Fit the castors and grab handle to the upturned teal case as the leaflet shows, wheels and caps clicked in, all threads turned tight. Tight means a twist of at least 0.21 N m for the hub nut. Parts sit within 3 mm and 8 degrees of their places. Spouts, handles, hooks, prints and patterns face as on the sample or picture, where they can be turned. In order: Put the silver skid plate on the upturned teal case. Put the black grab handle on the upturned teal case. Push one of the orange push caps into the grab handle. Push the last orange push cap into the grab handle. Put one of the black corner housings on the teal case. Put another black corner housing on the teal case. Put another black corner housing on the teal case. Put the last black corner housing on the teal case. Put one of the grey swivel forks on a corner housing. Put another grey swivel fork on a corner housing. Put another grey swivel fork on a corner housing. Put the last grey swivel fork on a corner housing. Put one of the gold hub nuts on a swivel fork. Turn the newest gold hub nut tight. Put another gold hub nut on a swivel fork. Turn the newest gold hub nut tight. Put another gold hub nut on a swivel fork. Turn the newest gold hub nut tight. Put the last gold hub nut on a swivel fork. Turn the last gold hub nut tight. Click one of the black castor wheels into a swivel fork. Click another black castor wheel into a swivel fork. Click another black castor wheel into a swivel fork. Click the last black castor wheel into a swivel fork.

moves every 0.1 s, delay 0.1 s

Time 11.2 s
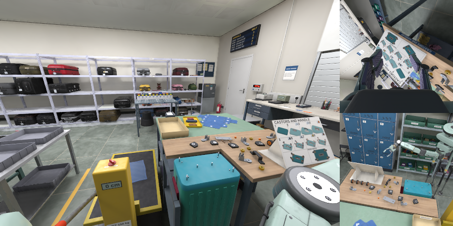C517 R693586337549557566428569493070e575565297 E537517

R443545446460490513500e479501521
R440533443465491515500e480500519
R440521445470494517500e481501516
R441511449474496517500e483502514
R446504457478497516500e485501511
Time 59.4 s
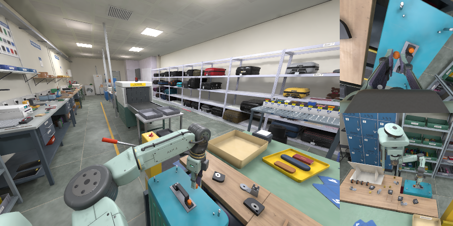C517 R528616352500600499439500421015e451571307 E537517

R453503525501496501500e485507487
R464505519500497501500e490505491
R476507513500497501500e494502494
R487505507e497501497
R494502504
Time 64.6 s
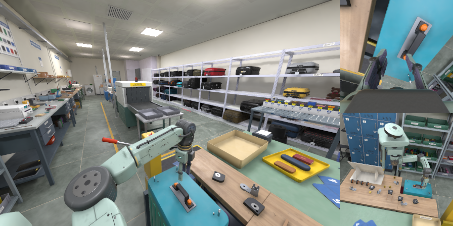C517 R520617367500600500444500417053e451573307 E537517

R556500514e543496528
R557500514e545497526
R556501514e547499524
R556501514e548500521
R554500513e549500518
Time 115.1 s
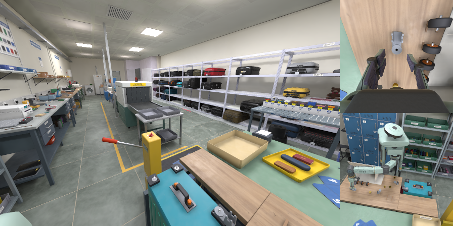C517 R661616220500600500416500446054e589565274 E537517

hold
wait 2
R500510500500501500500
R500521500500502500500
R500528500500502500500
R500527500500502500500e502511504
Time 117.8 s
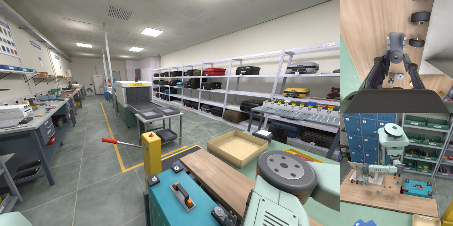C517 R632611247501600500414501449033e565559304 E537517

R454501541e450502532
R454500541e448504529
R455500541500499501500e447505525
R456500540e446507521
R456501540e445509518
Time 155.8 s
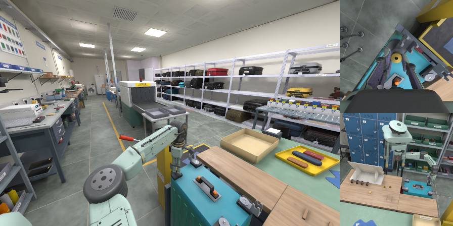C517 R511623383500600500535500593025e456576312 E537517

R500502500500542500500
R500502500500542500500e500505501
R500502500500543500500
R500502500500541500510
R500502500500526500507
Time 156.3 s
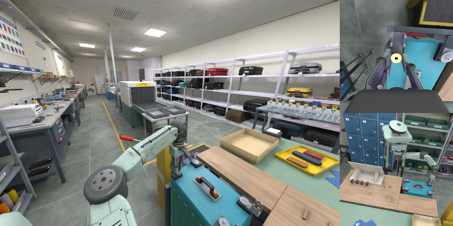C517 R511623383500600500586500552025e456577313 E537517

R499501500500506500500e499498499
R499499500500478500500
R500499500500456500500e499495498
R501500500500444500500
R501500500500441500500e500493498
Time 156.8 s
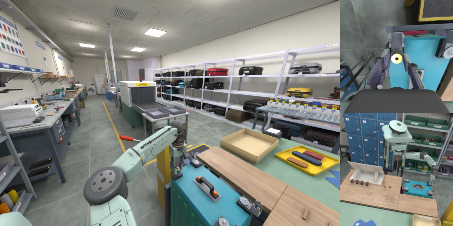C517 R511623383500600500582500558032e456578313 E537517

R501500499500442500500
R500500499500441500500e500492498
R500500500500441500500
R500500500500445500483e500492498
R500500501500466500500
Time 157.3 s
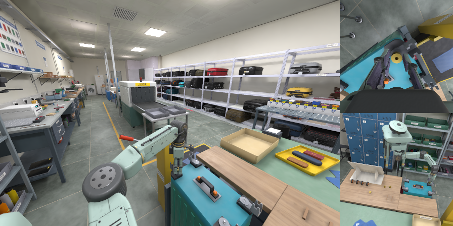C517 R511623382500600500491500600032e456574312 E537517

R499500501500492500500
R500500501500522500500
R500500501500545500500e500505501
R500500501500556500500
R500500501500558500500e500505501
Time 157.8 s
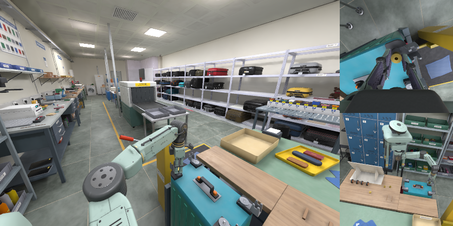C517 R511623383500600500482500598026e457574312 E537517

R500500501500559500500
R501500501500559500500
R501500501500560500500e500506501
R500500500500555500510
R500500500500536500507
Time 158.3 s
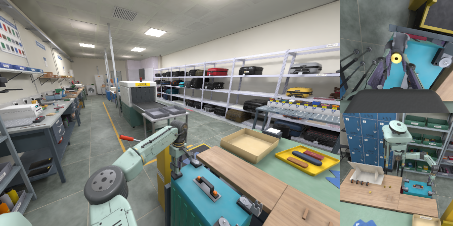C517 R511623383500600500581500559025e457577313 E537517

R499500500500510500500
R499500500500479500500e499496498
R500500500500456500500
R501500500500444500500e500495499
R501500500500442500500
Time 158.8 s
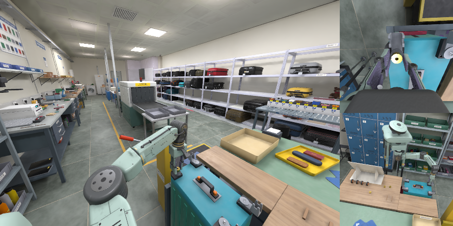C517 R511623383500600500581500558032e456577312 E537517

R500500499500442500500e499491497
R500500499500442500500
R500500500500442500500
R500500500500446500483e500493498
R500500501500465500500
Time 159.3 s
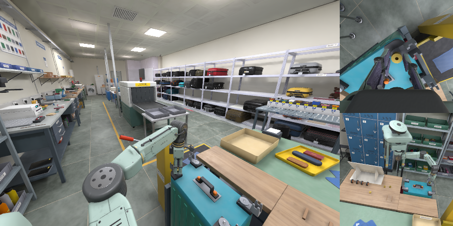C517 R511623382500600500492500600032e456574312 E537517

R499499501500491500500
R500500501500521500500
R500500501500545500500
R501500500500556500500e499505500
R501500500500558499500
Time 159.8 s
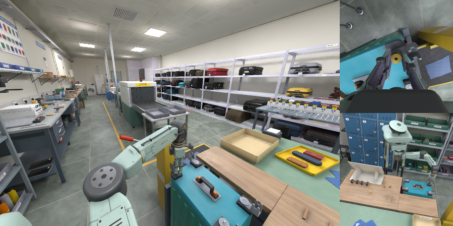C517 R511623383500600500492500600025e457575312 E537517

R501500500500558499500
R501500500500559500500e500506501
R501500500500558500500
R500500500500554500510e499504500
R500500500500535500507
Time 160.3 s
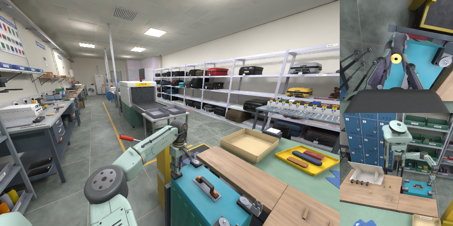C517 R511623383500600500582500558025e457577313 E537517

R499500499500510500500
R499500499500479500500
R499500500500455500500e499495498
R500500500500444500500
R500500500500441500500e500492498
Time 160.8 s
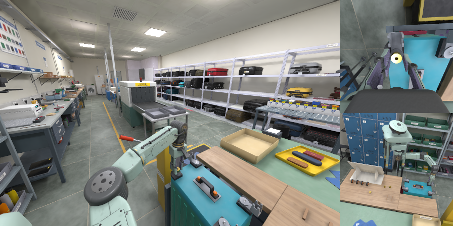C517 R511624383500600500582500558032e456578313 E537517

R500500499500442500500
R500500500500443500500e500493498
R501500500500442500500
R501500500500445500500
R500500500500465500500e500495499
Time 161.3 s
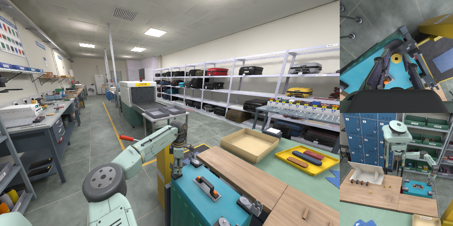C517 R511623383500600500492500600032e456574312 E537517

R500500500500485500500
hold
R500500500
R500500500500501500483
hold
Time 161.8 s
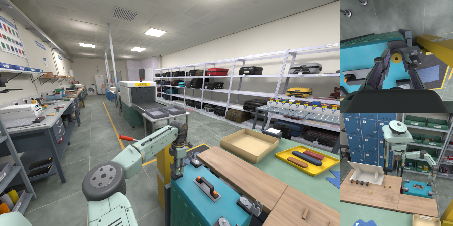C517 R511623383500600500461500592032e456573312 E537517

R499500501500505500500
R500500501500524500500
R500500500500545500500e500505501
R500500500500556500500
R500500500500558500500e500505501
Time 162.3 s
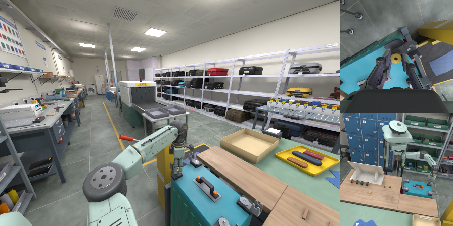C517 R511623383500600500502500600026e456574312 E537517

R500500500500558500500
R500500500500559500500e500504501
R500500500500558500500
R500500500500554500510
R499500500500534500507
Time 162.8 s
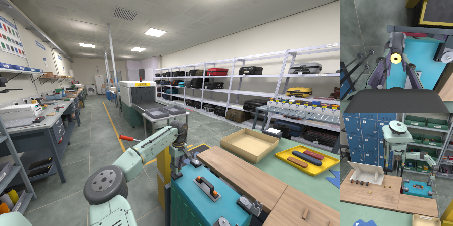C517 R511623383500600500587500550025e456577313 E537517

R499500500500509500500e499499499
R499500499500479500500
R500500499500456500500e499494498
R500500500500444500500
R501500500500441500500e501492499
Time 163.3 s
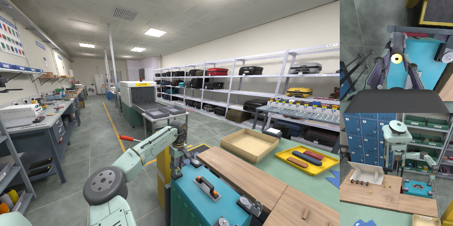C517 R511623383500600500575500566032e456578312 E537517

R501500499500441500500
R500500500500442500500
R500500500500443500500e500493498
R500500500500446500483
R500499500500465500500
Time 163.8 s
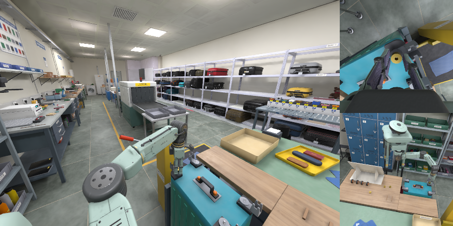C517 R511623383500600500491500600032e456575312 E537517

R500500501500490500500
R500500501500522500500
R500500500500545500500e500504501
R500500500500555500500
R500500500500558500500e500504501
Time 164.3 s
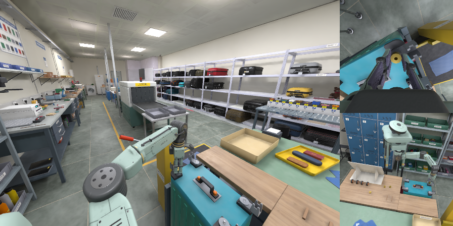C517 R511623383500600500502500600025e456575312 E537517

R500500500500559500500
R500500500500559500500e500504501
R500500500500558500500
R500500500500555500510
R499500500500535500507e500503501
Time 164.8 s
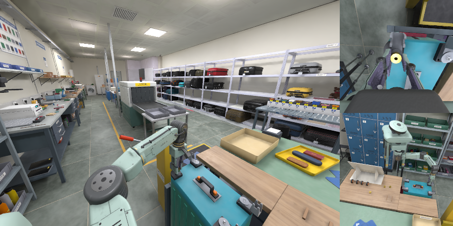C517 R511623383500600500587500550026e456577313 E537517

R499500500500510500500
R499500499500478500500
R500500499500455500500e500495499
R500500500500444500500
R501500500500442500500e500492498
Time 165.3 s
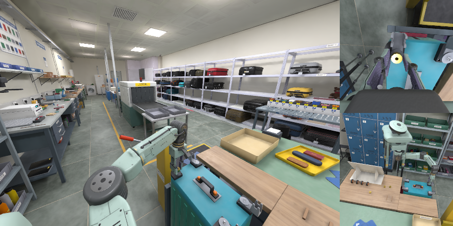C517 R511623383500600500575500567032e456578312 E537517

R501501499500442500500
R500500500500441500500
R500500500500442500500e500493498
R500500500500447500483
R500499500500465500500
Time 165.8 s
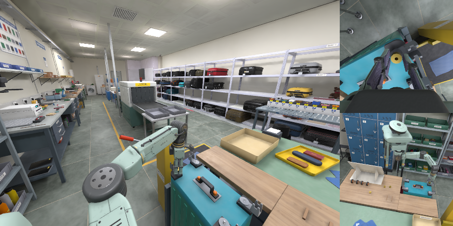C517 R511623383500600500481500598032e456575312 E537517

R500500501500491500500
R500500501500521500500
R500500501500545500500e500504501
R500500500500556499500
R500500500500558499500e500506502
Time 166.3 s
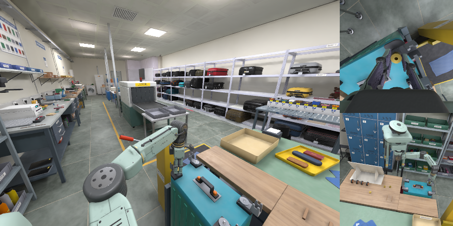C517 R511623383500600500502500600026e456575312 E537517

R500500500500559500500
R500500500500558500500e501505502
R500500500500558500500
R500500500500555500510e500501500
R500500500500534500507
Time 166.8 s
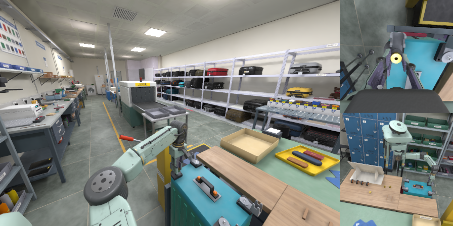C517 R511623383500600500587500549025e456578313 E537517

R499500500500509500500
R499500500500479500500
R500500500500456500500
R500500499500444500500e500494499
R501500499500442500500
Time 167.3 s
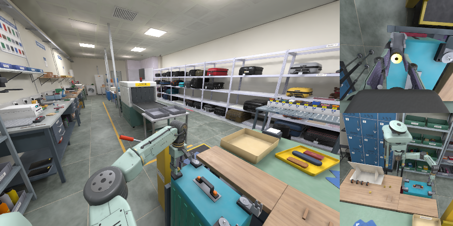C517 R511623383500600500575500566032e456578313 E537517

R500500500500442500500e500494499
R500500500500441500500
R500500500500442500500e500492498
R501500500500446500500
R500500500500463500500
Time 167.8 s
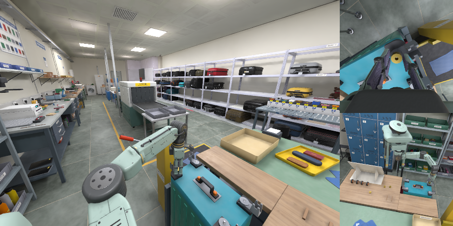C517 R511624383500600500482500598032e456575312 E537517

R500500500
hold
hold
R500500501500501500483
R499500501500505500500
R500500501500524500500e501501501
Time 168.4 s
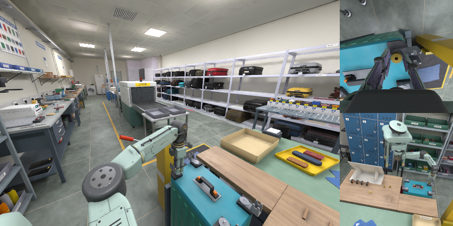C517 R511623383500600500462500593031e456574312 E537517

R500500501500544500500
R500500501500555500500e500505501
R500500501500558500500
R500500501500559500500e500505501
R500500501500559500500
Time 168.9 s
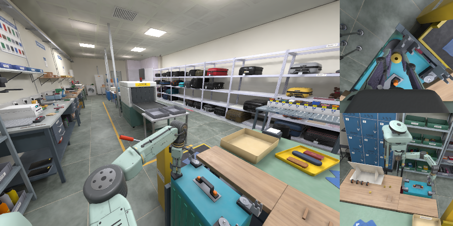C517 R511623383500600500532500595025e456576312 E537517

R500500501500558500500e500505501
R500500501500554500510
R500500501500535500507
R500500500500509500500
R499500499500479500500e498495497
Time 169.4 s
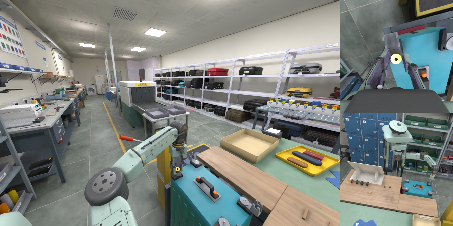C517 R511624383500600500595500532032e456579313 E537517

R499500499500456500500
R500500500500444500500
R501500500500442500500e500495499
R501500500500442500500
R500500499500441500500e500491498
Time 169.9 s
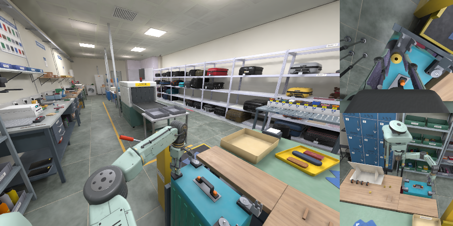C517 R511624383500600500543500590032e456577312 E537517

R500500500500441500500
R500500500500445500483
R501500501500465500500e500495498
R500500501500491500500
R499499501500521500500
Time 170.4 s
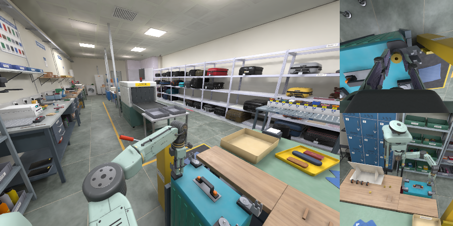C517 R511624383500600500462500593032e456574312 E537517

R500500500500544500500
R500500500500557500500e499505500
R501500500500558500500
R501500500500558500500
R501500500500558500500e500505501
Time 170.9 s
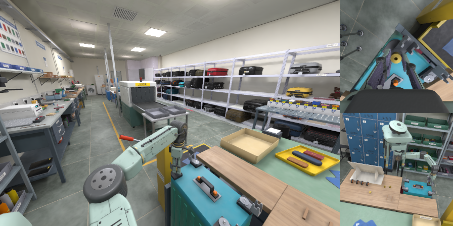C517 R511623383500600500542500591026e456576312 E537517

R500500500500558500500
R500500500500554500510
R500500499500534500507e499503500
R499500499500510500500
R499500499500479500500
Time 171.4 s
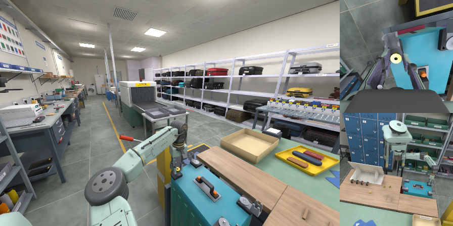C517 R511624383500600500595500532031e456579313 E537517

R499501500500455500500e499496498
R500500500500445500500
R500500500500442500500e500492498
R501500500500441500500
R500500500500441500500
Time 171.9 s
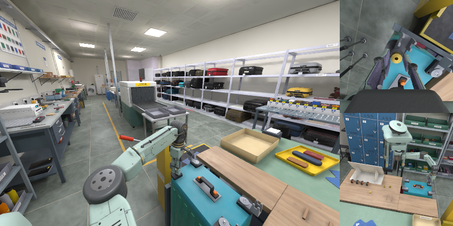C517 R511623383500600500552500586032e456577312 E537517

R501500500500441500500e500495499
R500500500500445500483
R500500501500466500500
R500500501500491500500
R500500501500522500500e500499499
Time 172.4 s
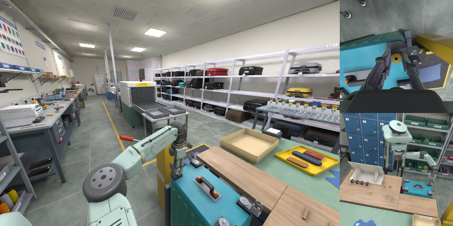C517 R511624383500600500462500593026e456575312 E537517

R500500500500544500500
R500500500500556500500
R500500500500558500500e499507501
R500500500500558500500
R500500500500558500500e500504501
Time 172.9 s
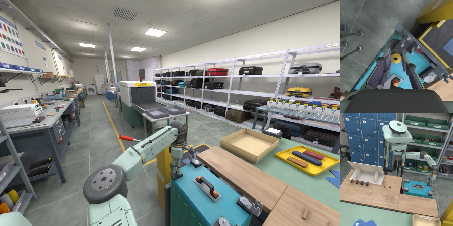C517 R511624383500600500542500591025e456577312 E537517

R500500500500558500500
R500500500500555500510e500502500
R499500500500535500507
R499500500500509500500
R499500500500479500500
